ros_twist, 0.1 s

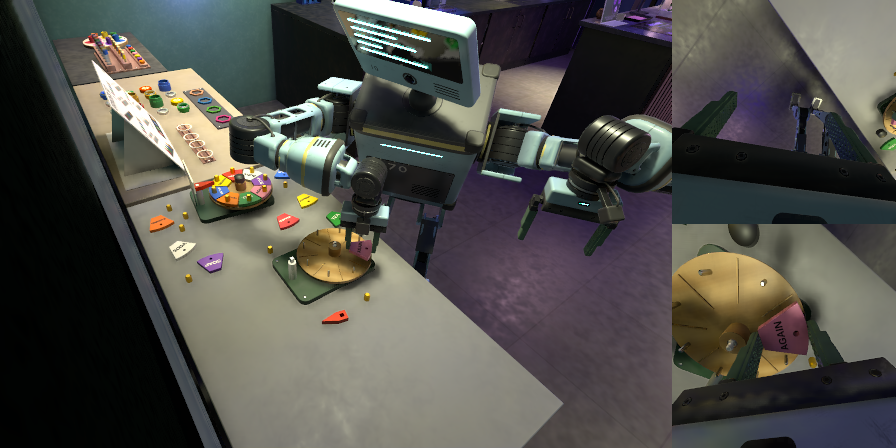R 416 -57 75, 0 1 -100, -16 99 1, 55. L 457 329 265, 0 0 -100, 0 -100 0, 110. Base. Camera 1098 77 740, -73 -22 -65, -32 94 5

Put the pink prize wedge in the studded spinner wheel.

right_twist: {linear: {x: -0.006, y: -0.002, z: -0.026}, angular: {x: 0.00, y: 0.00, z: 0.00}}
right_gripper: {position: 0.044}
left_twist: {linear: {x: 0.000, y: 0.000, z: 0.000}, angular: {x: 0.00, y: 0.00, z: 0.00}}
left_gripper: {position: 0.110}
cmd_vel: {linear: {x: 0.000, y: 0.000}, angular: {z: 0.00}}
